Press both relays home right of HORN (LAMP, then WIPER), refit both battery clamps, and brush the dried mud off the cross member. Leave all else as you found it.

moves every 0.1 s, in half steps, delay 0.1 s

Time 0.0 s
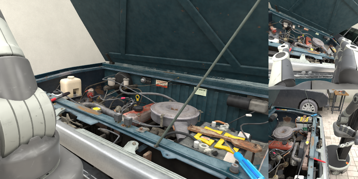C514 R375522439577507563560463430153t500408676i530590678m500590678r470590678e397459368

hold
Ri500503499r500503499
Ri500513494r500513494
Ri500520490r500520490
Ri500528483r500528483
Ri500522485r500522485
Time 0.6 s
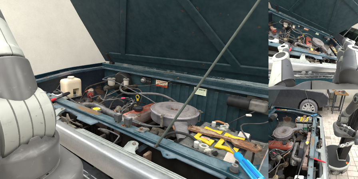C514 R375522439577507563560463430153t500408676i530610668m500590678r470610668e397459368

Ri500512491r500512491
Ri500506495r500506495
Ri500503497r500503497
Rt500501500m500499500
R510502501493494497500t500502501m500497501
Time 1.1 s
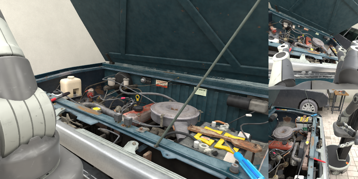C514 R375522439577507563561462430153t500408676i530621660m500589678r470621660e397459368

R523506502482482494500t500506502i500500499m500490503r500500499
R532510502477476493500t500502501i500503497m500498501r500503497
R532510502475476494500t500508503i500502498m500488504r500502498
R530510503475476494500t500501499i500506495m500501498r500506495
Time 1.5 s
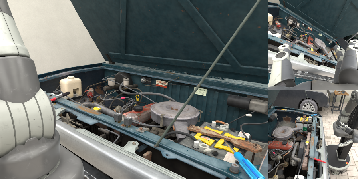C514 R381524440567514573568450447149t500411678i530619662m500584680r470619662e408453366

R533510503475474494500t500501498
R532510502475474494500t500500498m500504497
R530510503475476494500t500502498m500499498
R530508503474476492500t500504499m500497499
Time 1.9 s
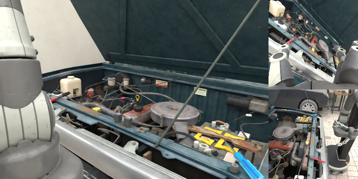C514 R387527441553525581573438471146t500414676i530624657m500583679r470624657e422447358

R533508503474476492500t500505500m500496500
R533510503475476494500t500504500m500495500
R531510504475476494500t500503500
R531508504475474494500t500503500m500495500
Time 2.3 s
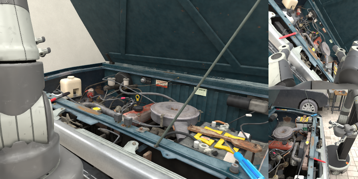C514 R394530442540538584571430497135t500419676i530625657m500577678r470625657e434443344

R530508503475474494500t500503500m500496500
R531510504475476494500t500503500m500496500
R529510505474476492500t500503500m500497500
R531510504474474492500t500503500m500496500
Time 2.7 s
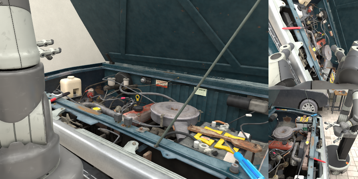C514 R401532443526552581565428525127t500423676i530625657m500572678r470625657e443443329

R531508504475474494500t500503500m500496500
R532508506475476494500t500503500m500496500
R530510507475476494500t500504500m500496500
R530510507475476494500m500496500
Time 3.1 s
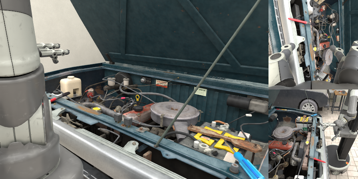C514 R407535444514566574554432550119t500426676i530625657m500568678r470625657e449445321

R530508507474476492500t500504500m500496500
R529510505474474492500m500496500
R529510505475474494500t500504500m500496500
R531510504476476491500
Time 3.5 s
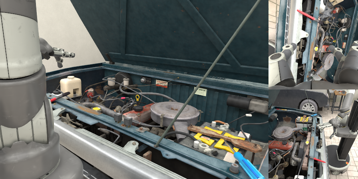C514 R414537445504578562539441571110t500430676i530625657m500563678r470625657e454445322

R531508504476476491500t500508500i500498502m500487500r500498502
R531510504474476492500t500503500i500500499m500496500r500500499
R530510503474474492500t500510500m500495500
R530510503476474491500t500510500i500501499m500491500
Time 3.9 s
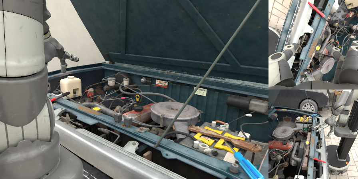C514 R420540446499589546520455587098t500435676i530621660m500556678r470621660e456444328

R529510501476476491500t500510500i500503497m500488500r500503497
R543512497478474495500t500508500m500488500e501498528
R563520492483470499500t500508500m500488500
R582524485487468501500t500507500m500488500
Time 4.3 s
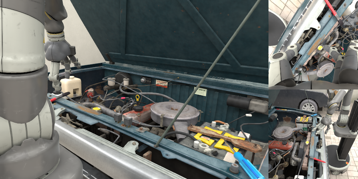C514 R433544444493595530496470595071t500447676i530620661m500541678r470620661e456444333

R593526476488466500500t500510500m500488500
R596526469489466502500t500511500m500495500e524504497
R597526466489466502500t500512500m500496500e522504501
R597524466489466502500t500512500e511502510
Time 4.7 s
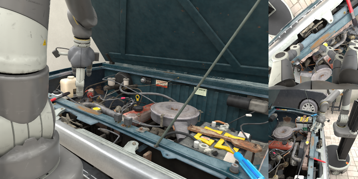C514 R451549438486597521474476594053t500457676i530620661m500533678r470620661e461445332

R597524466488466500500t500503499i500504496m500493499r500504496e499498522
R578522471490472499500t500510497i500501499m500483495r500501499
R552514482493482500500t500503499i500504496m500497499r500505496
R535508488496488500500t500510498i500503498m500493498r500503498e474496526
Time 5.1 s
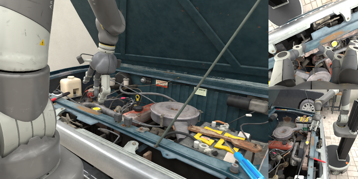C514 R468554432481598511455482588032t500466675i530619662m500521675r470619662e460444337

R529508489497490499500t500501501m500510503r500505496e462494530
R531510490496490498500i500505496m500508502r500504496e447494540
R531510490494490499500i500504496e422498560
R533508489496490500500e406504577
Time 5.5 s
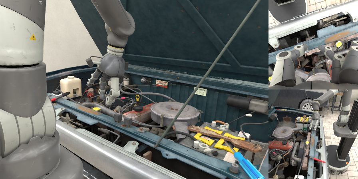C514 R475555429480598506448484584039t500467676i530623658m500530678r470622660e448443346

R538510486496488500500i500502498r500504496e419510583
R541510486496484500500i500503497r500503497e444516577
R546512483496484500500e465518573
R546514483494484501500i500505496e479520572
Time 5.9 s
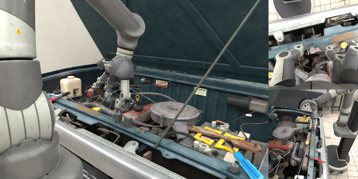C514 R484558426479598501439486578040t500467676i530621660m500531678r470621661e435446363

R554516481494480501500e492526575
R565518476492478502500i500503497r500503497e511526571
R557514479494480501500e519520554
R542512484496486500500
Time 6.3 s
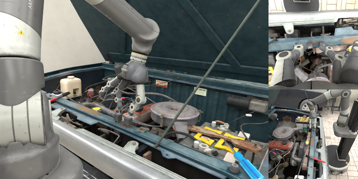C514 R497561421478597493428489569041t500467676i530625657m500531678r470619662e436452378

R521506492497492499500r500503497
hold
Rr500503497
Rr500507494
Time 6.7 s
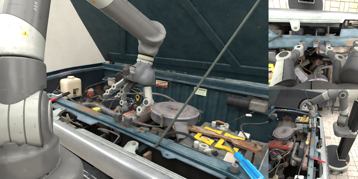C514 R499562420478597491426489566041t500467676i530625657m500531678r470617663e438453381

hold
Rr500508493
Rr500503497
hold
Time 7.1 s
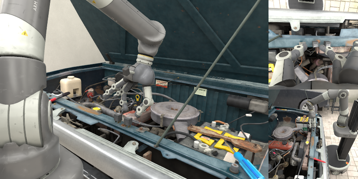C514 R499562420478597491426490566041t500467676i530625657m500531678r470625657e437453380

hold
hold
R493516504500490500500m500499500
R488532507500482500500t500503499i500498502m500495499r500498502
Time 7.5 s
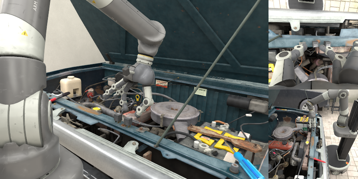C514 R499563420479597490424490564040t500467676i530625657m500531678r470625657e437453381

R491530505500488500500t500503500i500500501m500497500r500501500
R498520501i500499501m500497500r500499500
R500514500t500505499i500497503m500493498r500497503
R500512500t500501500i500500499m500499500r500500499
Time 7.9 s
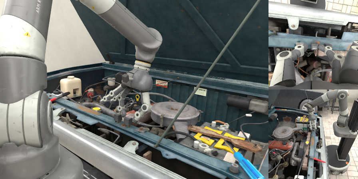C514 R498569421479597489420490560030t500471675i530622660m500525677r470620661e438454384

Rt500504499i500501499m500495499r500502498
Ri500498502m500496500r500499500
Rt500504499i500492506m500494499r500497502
Rt500504499i500492506m500494498r500496503
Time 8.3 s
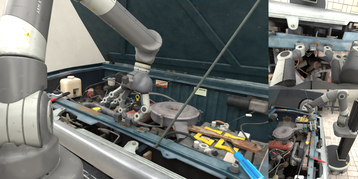C514 R498570421479597489420489560024t500474675i530620661m500521676r470616665e438455384

Rt500505499i500492506m500494498r500498502
R500500500t500506499i500492505m500493498r500499501
Ri500492505m500493498r500499500
Rt500506499i500492505m500492498r500497502
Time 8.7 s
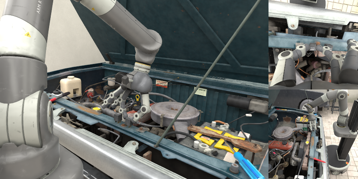C514 R498570421479597489420490560021t500476675i530609668m500519676r470611668e438455384

Ri500492505m500491498r500497502
Rt500506499i500492505r500494504
Rt500507498i500492504r500495503
Ri500493503m500490497r500497502
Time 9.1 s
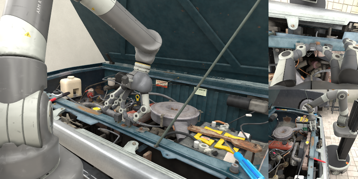C514 R498569421479597489420490560020t500476675i530600674m500519677r470606671e438454384

Ri500495502r500498501
hold
hold
R498500501t500504499m500495499
R497500502t500501500i500501500m500499500r500501499
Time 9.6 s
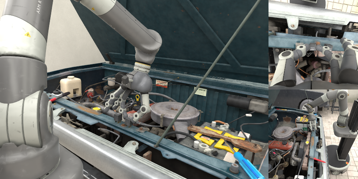C514 R498569421479597489420490560020t500476675i530596676m500519677r470604673e438454384

R497502502t500498500m500501500
R497502502t500497500m500502499
Rt500497500m500502499r500501500
hold
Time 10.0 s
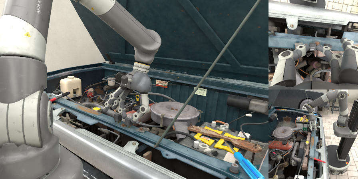C514 R497570421479597489420490560024t500474675i530597675m500521677r470605672e437454384

Ri500503498m500502500r500502499
Ri500515491m500503501r500510493
Rt500499500i500517490m500503501
Ri500516490m500503501r500511492
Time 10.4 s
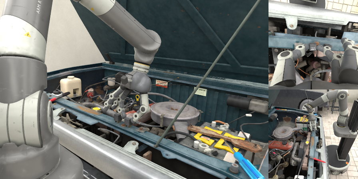C514 R497570421479597489420490560028t500473675i530605671m500524677r470611668e437454384

Rt500499501i500513491r500510492
Ri500511492r500509493
Ri500508494
Rr500503497
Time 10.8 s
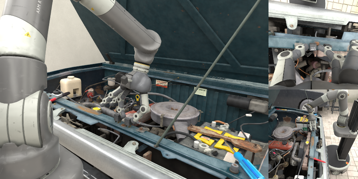C514 R497570421479597489420490560031t500471676i530622659m500526678r470623659e437454384

Rr500502498
Ri500501499r500503497
Rr500504496
Rt500501499r500503497
R503498501t500501500r500504496
Rt500505500m500497501r500503497
R503500501m500496500
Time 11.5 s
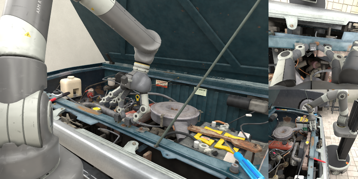C514 R497569422479597489420490560031t500472676i530624657m500526678r470621660e438455384

Rt500505500m500496500
Rt500505500m500495500
Rm500495500
Rt500502499i500499501m500496499r500503497
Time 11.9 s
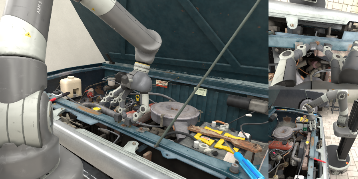C514 R498569422479597489420490560022t500477676i530625657m500522678r470621660e438455384

Rt500505497i500496504m500491496r500500499
Rt500508497i500493506m500487495r500496503
Rt500508497i500491507r500494505
Rt500509497i500490508m500487495r500494504
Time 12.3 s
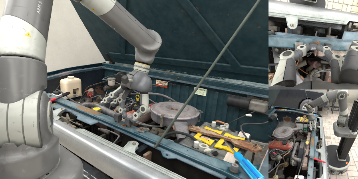C514 R498570422479597489420490560020t500478675i530616664m500521678r470614666e438455384

Ri500493505r500496503
Rr500497502
Ri500498501r500495503
Ri500497502r500497502
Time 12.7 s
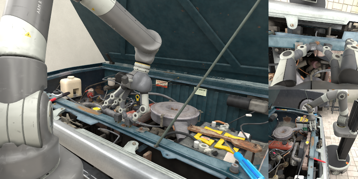C514 R498570422479597489420490560020t500478675i530609670m500521678r470610669e438455385

R500496500i500496502r500497502
R500492500i500496502r500496502
R500488500r500498501
R500484500i500496502r500498501e494498494
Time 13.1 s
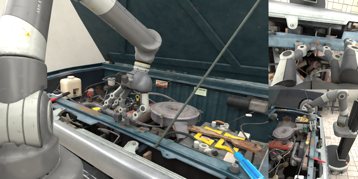C514 R498568422479597489420490560020t500478675i530604672m500521678r470604672e438454383

R500486500i500495503r500497501
R500488500
hold
Rr500495502
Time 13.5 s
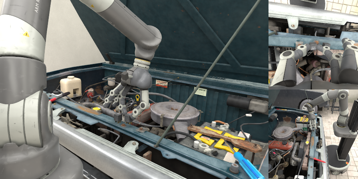C514 R498565422479597490420489560020t500478675i530600675m500521678r470601674e437454382

hold
Rr500495502
hold
hold
hold
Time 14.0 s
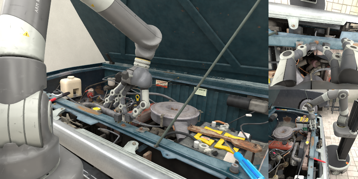C514 R498565422479597489420490560020t500478675i530599675m500521678r470595676e437454382

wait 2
R527498495500502500500
R558498490500504500500
R580500488500506500500
R590500487500508500500e547526546
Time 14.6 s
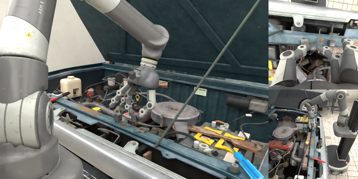C514 R511565420479597490423490562020t500478675i530599675m500521678r470595676e443456387

R595500486500508500500e554530546
R592506485502506499500e559532539
R565532488502504499500
R535558492
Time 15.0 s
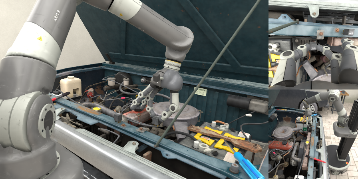C514 R527568417478597491425489566020t500478675i530599675m500521678r470595676e455464397

R513556499
R504540500
R497520499
R497506499
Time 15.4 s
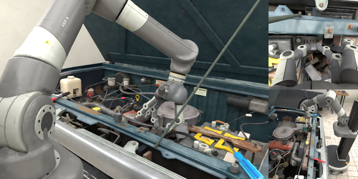C514 R529578417478597491425489566020t500478675i530599675m500521678r470595676e458467401

hold
R500498500500502500500
hold
hold
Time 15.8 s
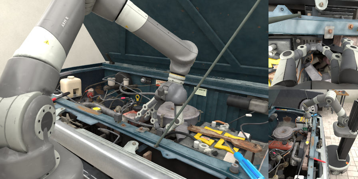C514 R529578417478597491426489566020t500478675i530599675m500521678r470595676e458467401

R500500500
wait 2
R499510498e498508508
R499522498e501512513
R499524498e505510511
R500522500e505508509
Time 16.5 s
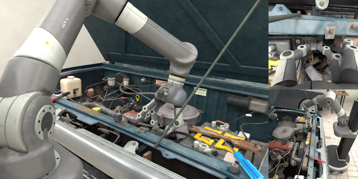C514 R529581417478597491426489566020t500478675i530599675m500521678r470595676e458469403

R500516500e503506505
R500510500e500504504
hold
hold
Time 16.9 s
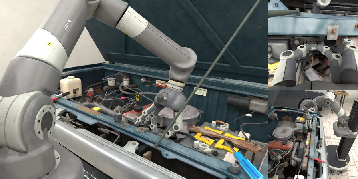C514 R529584417478597491426489566020t500478675i530599675m500521678r470595676e459470404

hold
Rt500504499m500493498
Rt500499500m500499500
Rt500498500m500502500
Rt500497500m500503500
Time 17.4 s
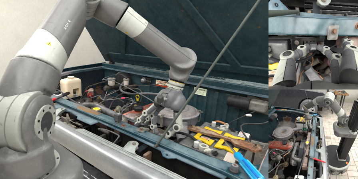C514 R529584417478597491426489566022t500477676i530599675m500522678r470595676e459470404

Rt500497500m500504500
Rt500497500i500503498m500503500r500504498
Rt500497500i500514491r500515492
Ri500519487r500520488
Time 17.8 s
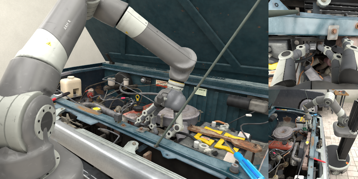C514 R529584417478597491426489566029t500473676i530603673m500526678r470600674e459470404

R500496500i500519487r500519488
R499488498t500499500i500513490r500515489
R499484498i500507494
R500486500i500503497r500506495
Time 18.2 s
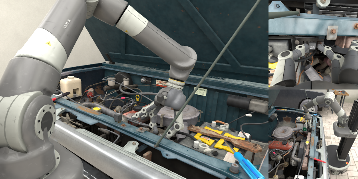C514 R529582416478597491426489566030t500472676i530621660m500526678r470621660e458469403

R501490502r500504497
Ri500503497
Ri500503497
hold
Ri500503497
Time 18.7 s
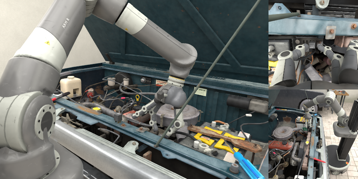C514 R529580417478597491426489566031t500472676i530618663m500526678r470625657e458468402

hold
Ri500503497
Ri500507494
hold
Ri500508493
Ri500503497
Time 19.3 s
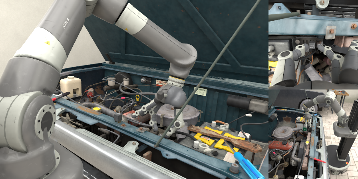C514 R529580417478597491426489566031t500472676i530624658m500526678r470625657e458468402

hold
hold
R491498505509510492500
R484494512518520484500
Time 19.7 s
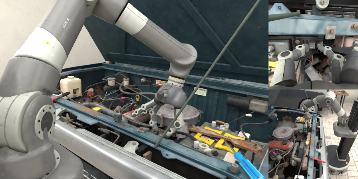C514 R528581417480598495428489568031t500472676i530624657m500526678r470625657e457467401

R480492513522522482500e450468468
R482496513520520483500
R490502511510512489500
R496506505502504496500
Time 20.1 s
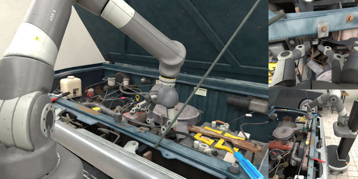C514 R525580420492599509437488576031t500472676i530625657m500526678r470625657e447461395

R500508500
R500506500
R498504501
hold
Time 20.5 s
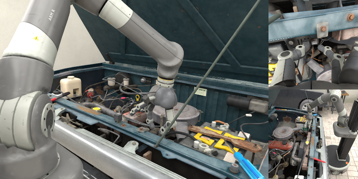C514 R525581421492599509437488577030t500473675i530625657m500526678r470625657e447462395

R497504502t500499501
hold
R497506502t500498501
hold
